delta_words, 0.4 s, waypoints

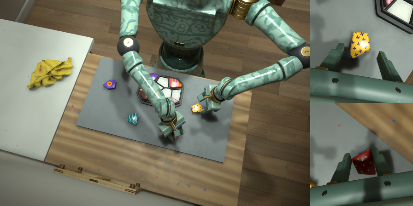R 68 1026 191, 27 89 -37, -81 -1 -59, 42. L 193 1021 337, -34 94 -1, -4 0 100, 68. Base. Camera 1097, -3 95 32, 100 3 0

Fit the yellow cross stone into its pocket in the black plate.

R left 39 up 29 away 66 cw 15 close 6 L right 0 B500500500
